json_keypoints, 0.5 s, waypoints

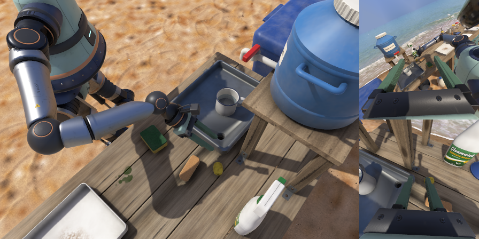R 570 -445 110, 70 -24 -68, -37 -93 -5, 33. L 252 113 539, 26 -93 -25, -95 -20 -23, 80. Camera 478 -798 807, -1 54 -84, 100 -5 -4
{"right": {"points": [486.2, -416.1, 191.1, 579.6, -420.4, 111.3, 560.1, -469.7, 108.8]}, "left": {"points": [221.2, 225.0, 569.1, 205.0, 102.9, 527.5, 300.0, 123.3, 550.9]}}

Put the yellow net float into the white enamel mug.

{"right": {"points": [533.4, -403.6, 182.0, 609.6, -447.3, 93.3, 552.4, -485.7, 89.9]}, "left": {"points": [221.2, 225.9, 569.0, 204.9, 103.8, 527.5, 300.0, 124.1, 550.8]}}
